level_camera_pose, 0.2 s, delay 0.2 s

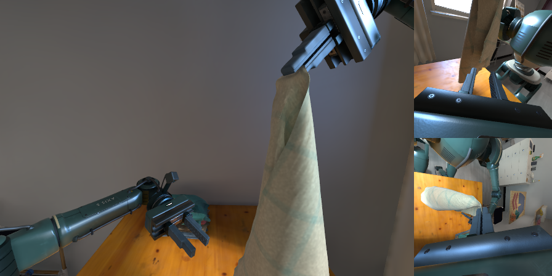R 116 -49 239, -68 69 -24, -67 -72 -18, 2. L -21 281 316, 71 23 -67, -69 0 -73, 30. Base. Head 0 10. Camera 1265, 0 18 98, 100 0 0
R529488310432569476433428482002 L495570329571523433431500427030 B500500500 E500500

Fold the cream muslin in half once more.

R530489306434569471435428476003 L499572326558523422420500440030
